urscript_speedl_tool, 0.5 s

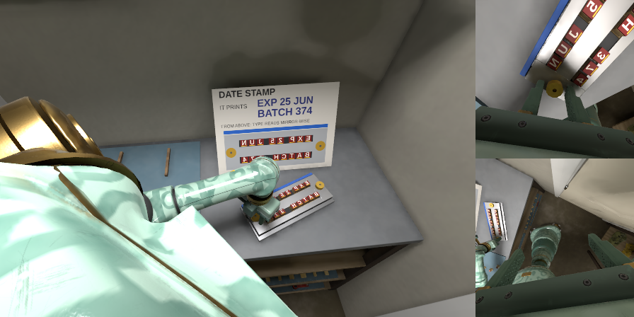R 456 132 26, 2 100 2, 69 0 -73, 110. L 54 650 310, 0 100 0, 75 0 -67, 37. Base. Head 46 51. Camera 700, 0 77 63, 100 0 0

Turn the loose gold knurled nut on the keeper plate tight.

speedl(in_tool([0.000, 0.000, 0.000, 0.00, 0.00, 0.00]), a=5) # right
rq_move(0) # right
speedl(in_tool([-0.001, -0.001, 0.001, -0.01, -0.01, -2.04]), a=5) # left
rq_move(179) # left
set_base([0.000, 0.000, 0.000])
set_head([0.00, 0.00])
